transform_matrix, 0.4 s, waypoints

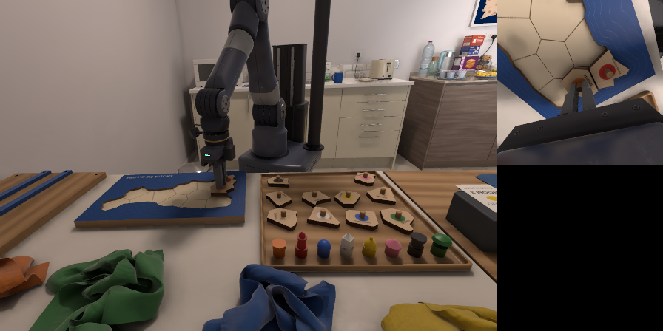R 442 19 848, -1 0 -100, -99 -16 1, 10. Base. Camera 944 394 1170, -80 -45 -40, -47 88 -4
matrix: 0.163 -0.987 -0.008 0.442 -0.987 -0.163 -0.001 0.019 -0.001 0.008 -1.000 0.848; gripper: 0.010
base: 0.000 0.000 0.000

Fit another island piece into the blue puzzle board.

matrix: 0.163 -0.987 -0.006 0.443 -0.987 -0.163 0.003 0.020 -0.004 0.006 -1.000 0.844; gripper: 0.000
